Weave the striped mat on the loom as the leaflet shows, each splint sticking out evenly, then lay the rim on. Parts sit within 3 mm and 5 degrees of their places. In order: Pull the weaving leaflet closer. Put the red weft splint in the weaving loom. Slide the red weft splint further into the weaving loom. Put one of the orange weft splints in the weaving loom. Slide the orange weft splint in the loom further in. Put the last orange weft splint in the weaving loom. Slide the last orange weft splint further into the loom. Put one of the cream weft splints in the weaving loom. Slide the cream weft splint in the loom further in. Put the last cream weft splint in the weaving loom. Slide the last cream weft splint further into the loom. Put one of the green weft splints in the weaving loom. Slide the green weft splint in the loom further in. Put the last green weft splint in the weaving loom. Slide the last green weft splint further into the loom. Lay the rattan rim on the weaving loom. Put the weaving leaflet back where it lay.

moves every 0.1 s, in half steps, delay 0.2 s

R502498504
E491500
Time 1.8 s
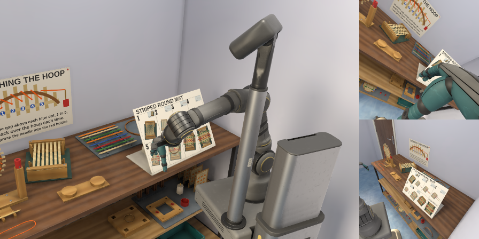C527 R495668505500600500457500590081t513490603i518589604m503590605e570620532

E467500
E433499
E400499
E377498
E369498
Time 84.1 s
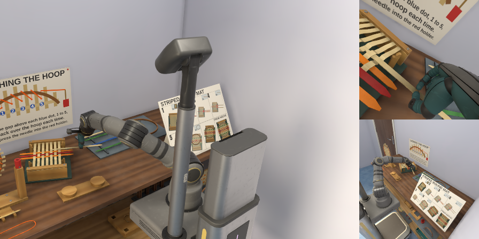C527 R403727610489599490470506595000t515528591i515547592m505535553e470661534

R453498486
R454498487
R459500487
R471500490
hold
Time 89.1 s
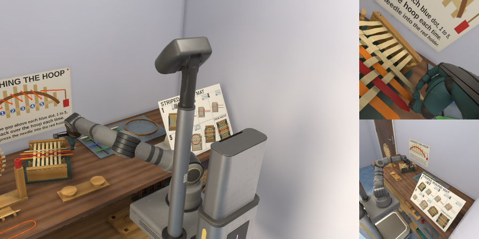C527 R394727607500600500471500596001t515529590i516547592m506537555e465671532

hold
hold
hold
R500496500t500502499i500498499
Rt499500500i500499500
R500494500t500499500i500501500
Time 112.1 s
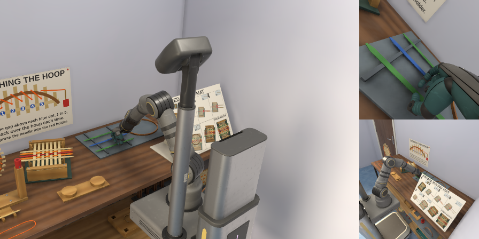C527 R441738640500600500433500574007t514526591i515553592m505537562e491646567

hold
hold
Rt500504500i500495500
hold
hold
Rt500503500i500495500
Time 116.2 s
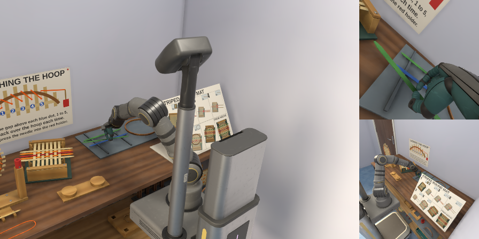C527 R430725627498600500451499587000t515529591i515546592m505535554e485646546

R441514475
R461512487
hold
hold
hold
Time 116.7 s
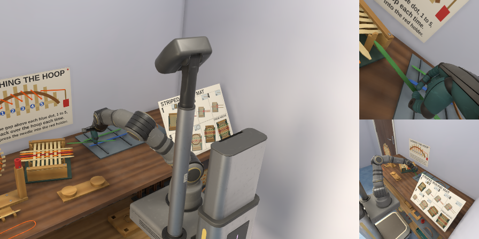C527 R417725618497600501460498591000t515529591i515546592m505535554e476654536

hold
R497508501
R492514498500498500500
R488518497
R486516496
R486510496
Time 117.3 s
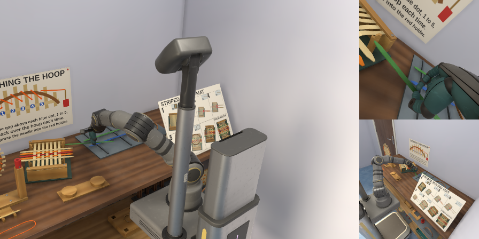C527 R415726618497600501459498591000t515529591i515546592m505535554e475655536

R486506496
R484502495
R481500496
R480498495
R480496495
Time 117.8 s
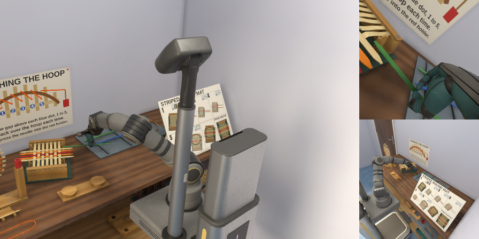C527 R412728617497600501459498591000t515529591i515546592m505535554e473657536

R481494496
R481492496
R481494496
R480498495
R476500493
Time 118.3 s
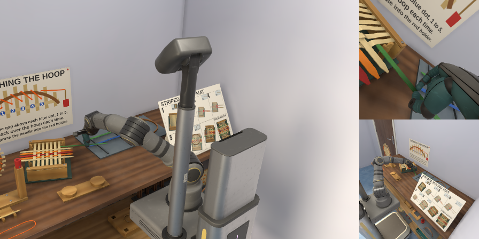C527 R408727616497600501459498591000t515529591i515546592m505535554e472659535

R476500493
R481500496
hold
hold
hold
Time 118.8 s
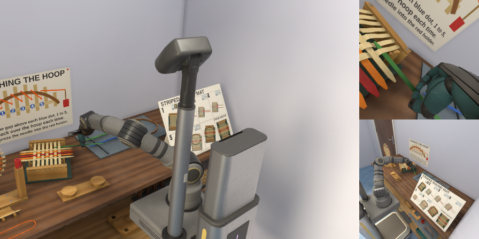C527 R404727614497600502459498591000t515529591i515546592m505535554e470661535

R488498497
R475498492
R460498488
R454500487
R453500486
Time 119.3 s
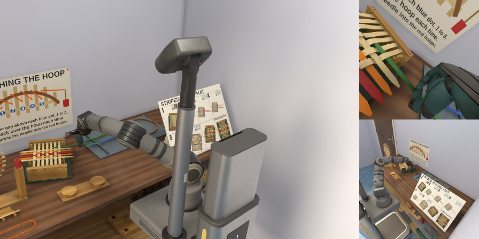C527 R401727614497600501459498591000t515529591i515546592m505535554e469663535

R453500486
R454498487
R459498487
R472498493
hold
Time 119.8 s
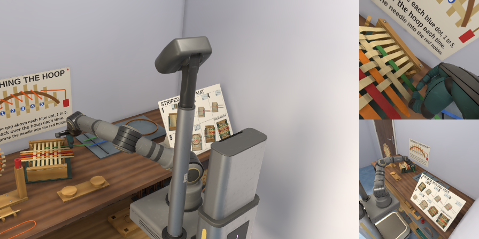C527 R391727610498600501459498591000t515529591i515546592m505535554e465668537

R496498500
hold
hold
Rt500503499i501496498m500499501
R503496499t500501499i500499499m500499500
R503494499t500499500i500501500m500501500
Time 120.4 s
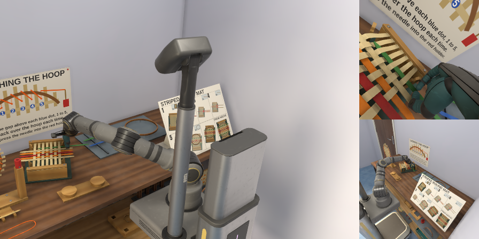C527 R388727610497600501459498591000t515529591i515546592m505534554e464671538

Rt500498500i500502500m500501499
Rt500498500i500503500
R502494501t500497500i499504500m500500501
R509484505t500495500i499507499m500500505
R520476509500504500500t499497500m501501506
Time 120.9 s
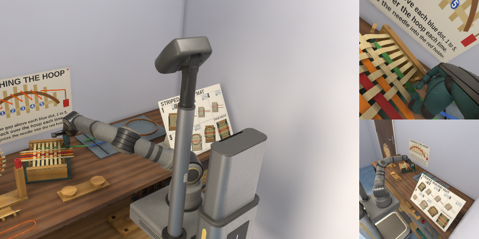C527 R388727609497600501459498591002t515527591i515548592m505535553e464670537

R549480515498508499500m501501506e514478485
R577494522498514496500m500501504
R596506526498518496500m500501503
R596514526498518496500
R572522519499514497500
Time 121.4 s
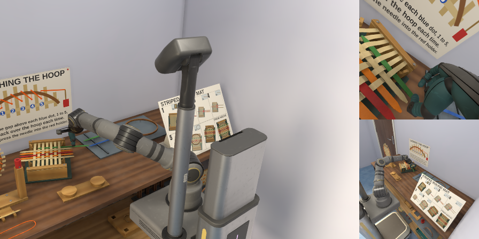C527 R396724612498600501463498593009t514524591i515555591m505536561e466667536

R542528511
R519524507
hold
hold
hold
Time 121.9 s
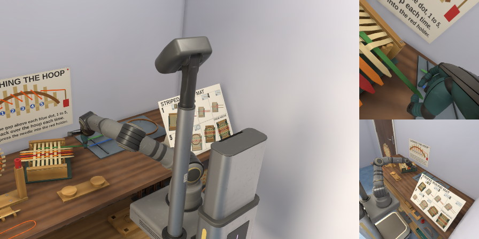C527 R407728615499600501470499595010t514523591i515555591m505536562e469664533

hold
Rt500503499i500497500
Rt501505499i501495500
hold
Rt500503500i500495500
Ri500495500
Rt500501500i500495500
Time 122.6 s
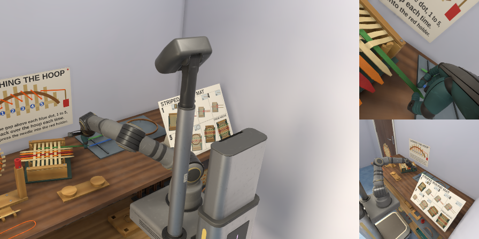C527 R408729615500600501470499595004t515527590i515551591m505536562e468664533

Rt500502500i501495500
Rt500500499i500499499
Rt501502498i501498498m500500499
Ri501497498m500500497
Rt501504498i501496498
R495494501497500501500t500504499i500496499m500500497
R487490499m500500497
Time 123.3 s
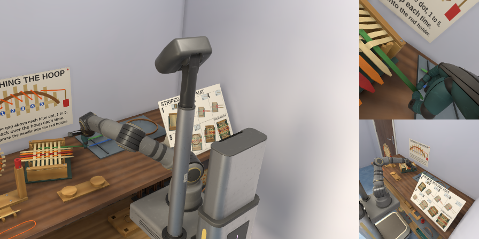C527 R408729615500600501470499595001t515528590i516546591m505536561e468664533

R473490496
R461494491m500500498
R450496487
R445498487
R445498487
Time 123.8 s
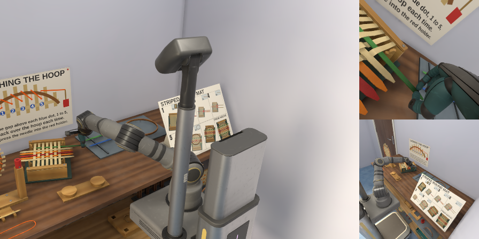C527 R404728614499600500470500595000t515528590i515546592m505536557e467665534

R448498486
R456500488
R466500491
R480500495
hold
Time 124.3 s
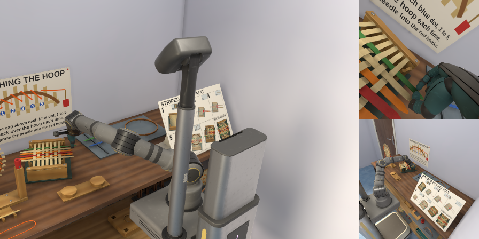C527 R393727611500600500470500595000t514528590i515546592m505536556e463671537

hold
R500500500
hold
hold
R500496500t500502500i500498499
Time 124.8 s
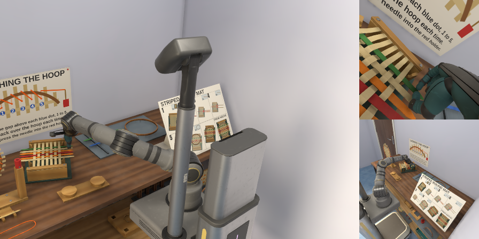C527 R390727610500600500470500595000t514528590i515546592m505536556e463673538

Rt500499500i500499500
R502494501i500501500
R502494501t500498500i500502500
Rt500497500i500503500
R502494501t500496500i499507500m500500502
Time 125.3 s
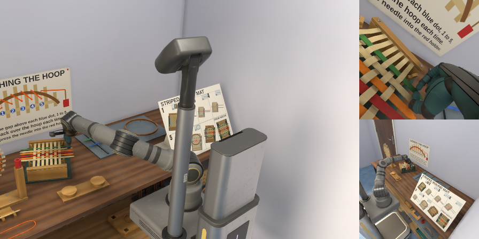C527 R390727610499600500470500595001t514528591i515546592m505536556e463673538

R504480505t500499500i499506499m500500504
R510466515500498500500m500500505
R528468547500490500500m500500504
R549482579500482500500e514468536
R566500608500476500500
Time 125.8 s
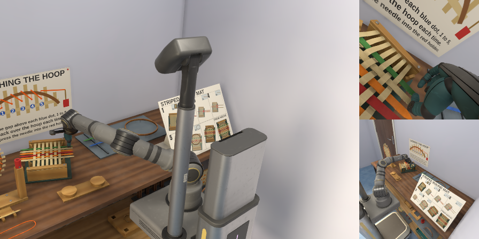C527 R391725610499600500470500595007t514525591i515553592m505536559e463672538

R574510620500472500500
R579514623500470500500
R579516623500470500500
R581516624502470501500m500500501
R578516624502470501500
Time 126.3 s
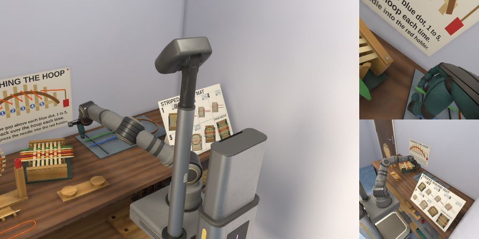C527 R402724630500600499455501589007t514526591i515554591m505536562e467664549

R577518622502470501500
R572522614502472501500e535514602
R557530589502478501500
R537538556
R519532527500494500500
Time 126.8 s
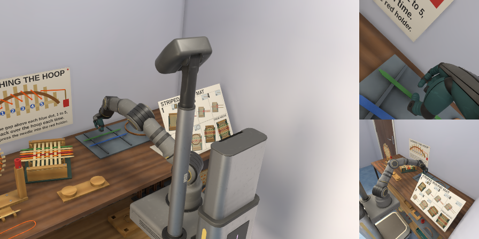C527 R417728654500600500438500578007t514526591i515554591m505536562e475662570

hold
hold
R502502501
hold
hold
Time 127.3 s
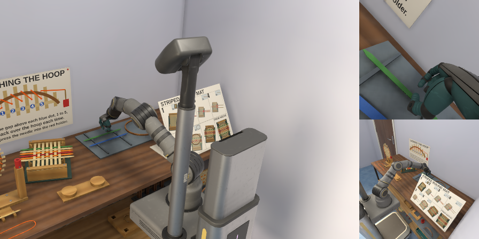C527 R422733661500600500433500574007t514526591i515554591m505536562e476665577

R499512502
R497522501
R497530501
R497530501
R500522500
hold
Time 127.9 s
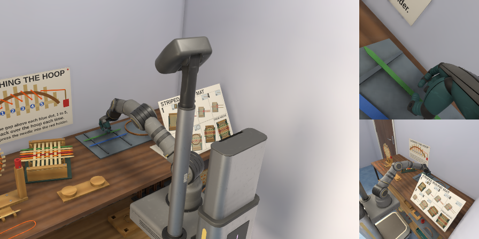C527 R422735662500600500433500574007t514526591i515554591m505536562e476666578

hold
R500500500500498500500
hold
hold
hold
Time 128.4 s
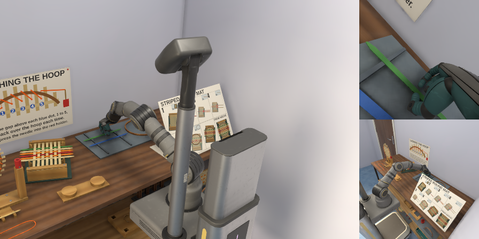C527 R422739662500600500433500574007t514526591i515554591m505536562e476667578

Rt500504500i500495500
R502498501
hold
Rt500502500i500495500
Rt500502500i500495500
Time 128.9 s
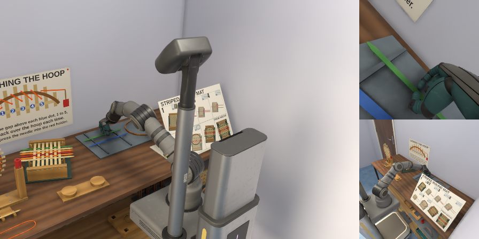C527 R421739661500600500433500574003t514528591i515551592m505536562e476667578

Rt500502500i500495500
Rt500500499i500499499
R500500500t501503497i501497497m500501498
Rt501504497i501496497m500500497
hold
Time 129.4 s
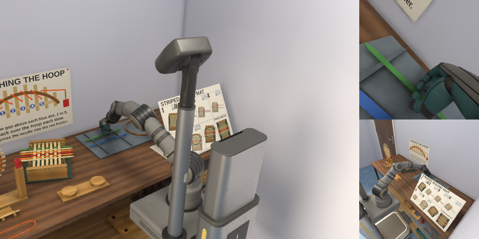C527 R422739662500600500433500574000t514529591i515547592m505536562e476667578

R500496500t501505498m500500497
R502492501m500500497
R502482501i501495498
R502468501m500500497
R500460500
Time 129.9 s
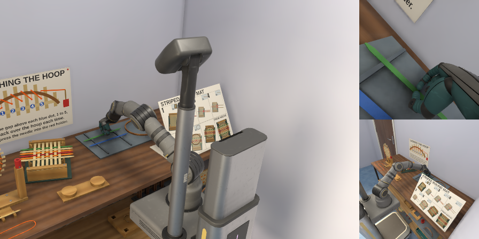C527 R421738662500600500433500574000t515529590i516547592m506536558e476667578

R500458500
R500466500m500500498
R502478501
hold
Rm500501499
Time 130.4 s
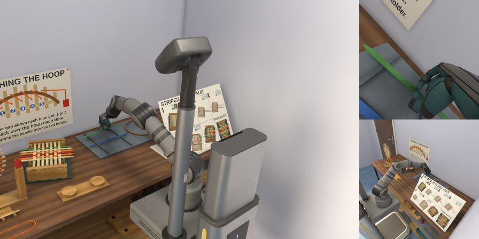C527 R421731662500600500433500574000t515529591i516547592m506537555e477665577

hold
hold
Rm499498499
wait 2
Rm500499500
Rm500499501
hold
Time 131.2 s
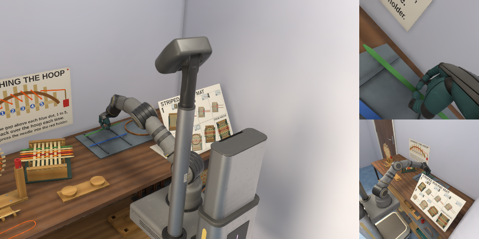C527 R422730662500600500433500574000t515529591i516547592m505535553e477664577

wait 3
R502484492
R501466482
R503440467
R504426454499502502500
R506426430499508502500
R508440407499514502500
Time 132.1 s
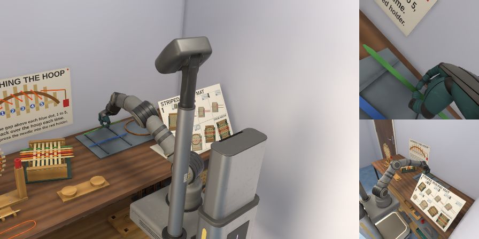C527 R422725658500600500433500574000t515529591i516547592m505535553e477661574

R508464387499522502500e517442392
R510484376499528502500e516452382
R510496369497530501500
R512500365497532501500
R512502365497532501500
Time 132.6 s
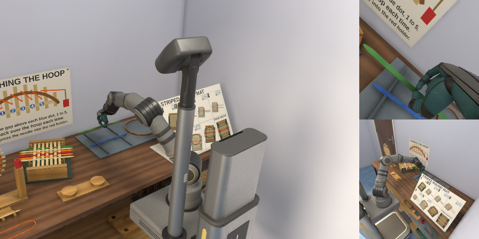C527 R423716638498600500442499582000t515529591i516547592m505535553e481650557

R512502365497532501500
R511504367497532501500
R510504369499532502500e517528371
R503514379500528500500
R497526394500524500500
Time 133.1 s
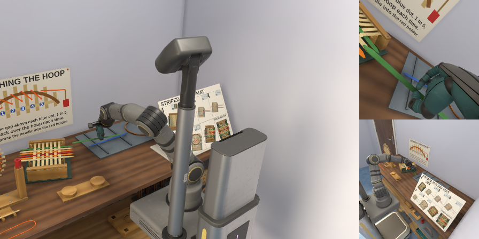C527 R425716611497600499461500592000t515529591i516547592m505535553e486646533

R490538429500516500500
R487542460
R490534485
hold
hold
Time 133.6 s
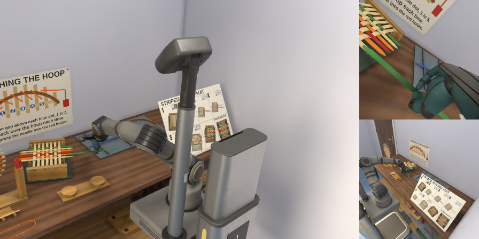C527 R424722594496600500474499597000t515529591i516547592m505535553e487654515

hold
R499500502
hold
R497506501499500502500
R495516501497500505500
R490524501496500507500
R488522500
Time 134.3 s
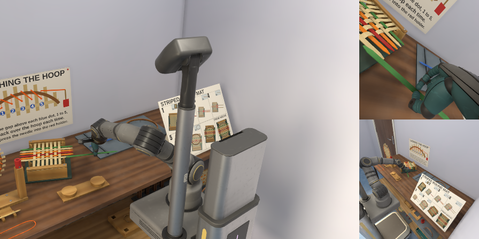C527 R423724593496600499474500597000t515529591i516547592m505535553e486655514

R487516499
R486508496
R484504495
R481502496
R481498496
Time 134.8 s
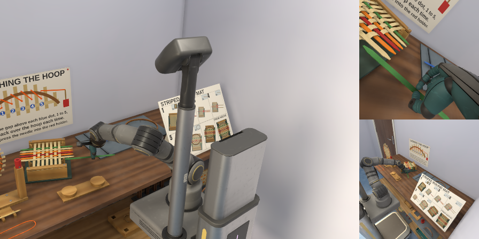C527 R420728593493600498474500597000t515529591i516547592m505535553e484655515

R480496495
R481494496
R481494496
R481494496
R480496495
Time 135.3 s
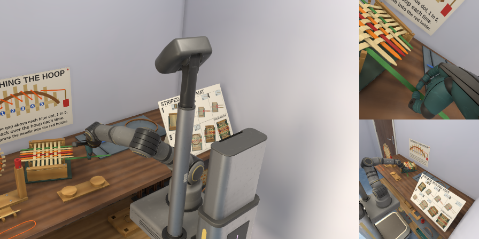C527 R416728592493600498474500597000t515529591i516547592m505535553e482657515

R477498496
R475500495
R477502496
hold
hold
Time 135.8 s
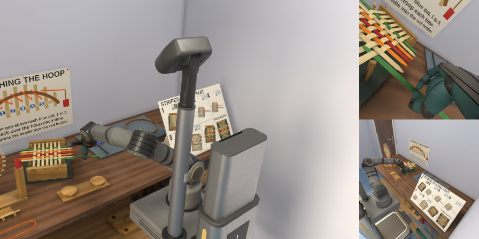C527 R412727590493600498474500597000t515529591i516547592m505535553e480659515

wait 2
R502498501
hold
R494498499
R481498496
R467498492
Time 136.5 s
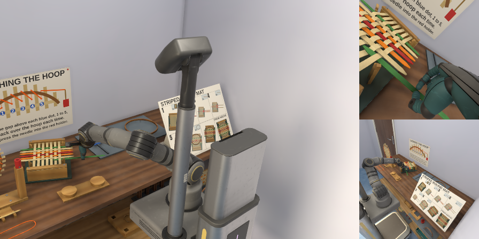C527 R411728590493600498474500597000t515529591i516547592m505535553e479660515

R458498489
R454498487
R453498486
R454500487
R456498488
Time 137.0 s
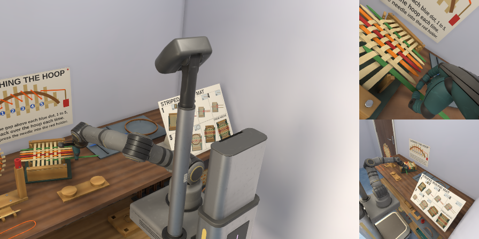C527 R403727588494600498474500597000t515529591i516547592m505535553e476663516

R465500489
hold
hold
R497498501501500503500
hold
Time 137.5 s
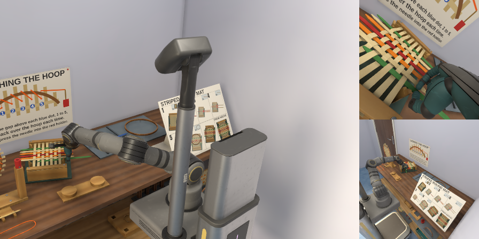C527 R396727585494600498474500597000t515529591i516547592m505535553e472667517

hold
R502498501500500500500t500504498i500496498
R502496501t500501499i500499499
R502494501t500499500i500501500
R502494501t500498500i500502500
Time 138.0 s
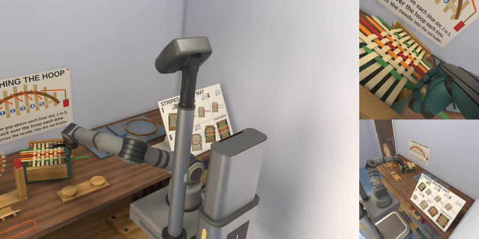C527 R396727585493600498474500597000t515529591i516547592m505535553e472667517

Ri500503500
R502496501t499494500i499507500m500501503
R507486504t500496500m500500505
R518476508501498498500t500498500m501500505
R548480517500498496500m501501505
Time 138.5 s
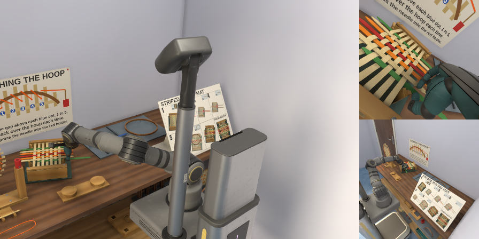C527 R396726585493600498474500597006t514525590i515552592m505535555e473667517

R576494521502496492500m500502504e534470485
R594506525503496490500m500502503e539468481
R594514525503494490500e537470484
R571522521502496492500
R543530514m500500501
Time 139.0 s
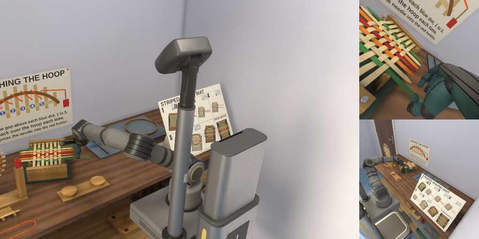C527 R408724588497600500472499596009t515524590i515555592m505536561e478662515

R518524506
hold
hold
hold
hold
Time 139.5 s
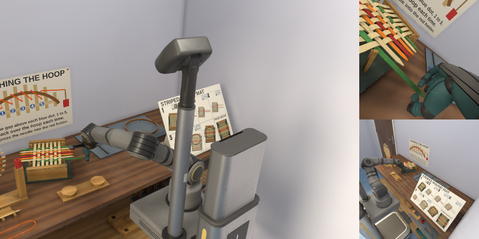C527 R415728590499600500470499596009t515524590i515555592m505537562e481660514

R500500507
R498502511
hold
hold
hold
hold
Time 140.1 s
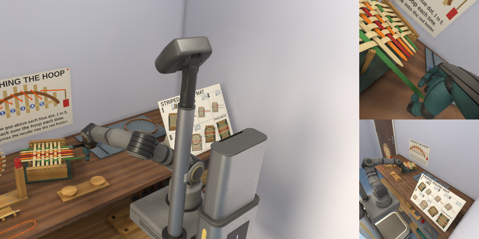C527 R415729591499600500471500596009t515524590i515555592m505537562e480660515

Rt500505500i500495500
hold
Ri501494500
Ri501494500
Ri501494500
Rt500497500i500499499
Rt500500499i500498498m500500499
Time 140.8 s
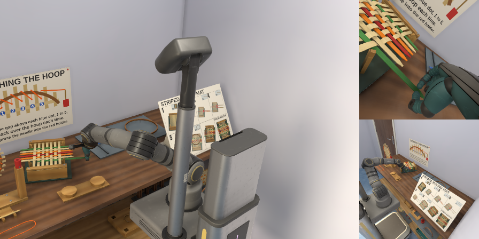C527 R415729591499600500470500596002t515529591i515549592m505537562e480660515

R501500503t500502498i500498497m500500497
R499496502t500502498
R495490501498500499500t501503499i501496499m500500497
R483488497m500500497
R467490492
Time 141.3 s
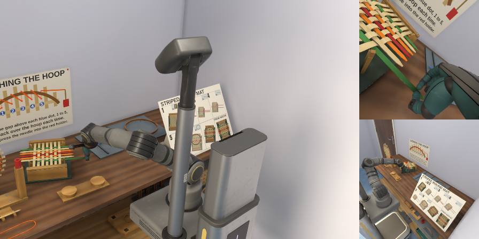C527 R415729591499600500471500596001t515528590i516546591m505537561e480660515

R454496487t500504499i500496498m500500497
R446498485
R445500484
R446500482500500500500
R451500485
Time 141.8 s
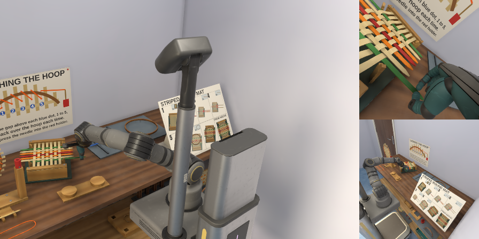C527 R408727589500600500471500596001t515528590i516546592m505537556e477662516

R459500487
R472500493
hold
hold
hold
